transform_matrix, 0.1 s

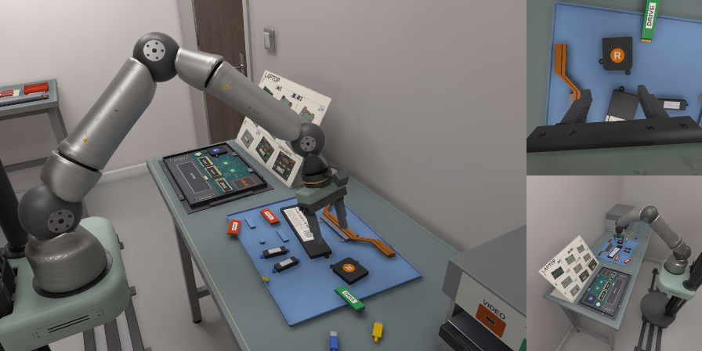R 599 -178 78, 11 -30 -95, -98 -20 -5, 70. Base. Camera 166 -793 648, 35 80 -49, 90 -42 -5
matrix: 0.172 -0.979 0.109 0.599 -0.935 -0.197 -0.295 -0.178 0.310 -0.051 -0.949 0.078; gripper: 0.070
base: 0.000 0.000 0.000

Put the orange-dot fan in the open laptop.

matrix: 0.136 -0.989 0.056 0.605 -0.925 -0.147 -0.351 -0.229 0.356 -0.005 -0.935 0.064
